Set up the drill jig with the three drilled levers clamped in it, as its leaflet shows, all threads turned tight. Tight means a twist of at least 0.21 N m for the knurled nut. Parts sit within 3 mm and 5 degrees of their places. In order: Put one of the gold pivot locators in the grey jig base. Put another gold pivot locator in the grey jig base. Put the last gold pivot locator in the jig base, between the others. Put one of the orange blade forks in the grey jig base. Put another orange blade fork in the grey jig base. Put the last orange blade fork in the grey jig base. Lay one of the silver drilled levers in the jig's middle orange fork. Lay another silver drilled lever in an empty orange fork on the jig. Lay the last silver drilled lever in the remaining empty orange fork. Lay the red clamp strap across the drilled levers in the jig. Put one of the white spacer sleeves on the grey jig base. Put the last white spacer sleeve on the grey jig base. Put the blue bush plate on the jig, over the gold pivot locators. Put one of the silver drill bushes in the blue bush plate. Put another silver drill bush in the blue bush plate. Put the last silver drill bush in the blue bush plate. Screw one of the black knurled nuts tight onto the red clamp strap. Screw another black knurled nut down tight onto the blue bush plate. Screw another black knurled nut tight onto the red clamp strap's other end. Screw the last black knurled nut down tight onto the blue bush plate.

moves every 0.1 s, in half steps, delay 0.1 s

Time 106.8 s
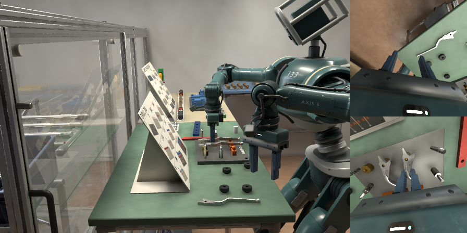C514 R537616589500600501508499600013e563551658 L556595451500600500439500579056e622548415

hold
hold
R500500500500500500540 L493500504500512500482
R500500500500500500540 L483500511500524500500
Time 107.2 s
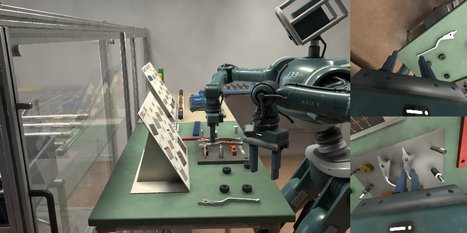C514 R537616589500600501508499600013e563551658 L556595451500600500439500579055e622548415

R500500500500500500540 L470502518500530500500
L457506525500532500500
R500498500 L443510533500532500500
R500494500500502500500 L431516538500530500500
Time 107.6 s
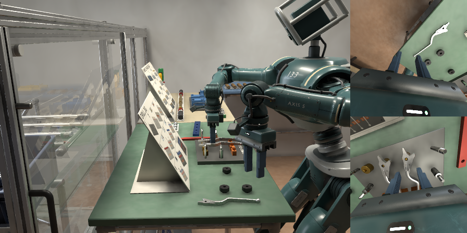C514 R537616589500600501508499600047e563551658 L549595455500600500458500591038e614550415

R500486500500508500500 L426526541500530500500
R499478501500514500500 L428536541500530500500
R501464507500516500500 L443544536500530500500
R507452516500516500500e515472516 L457548525500530503500
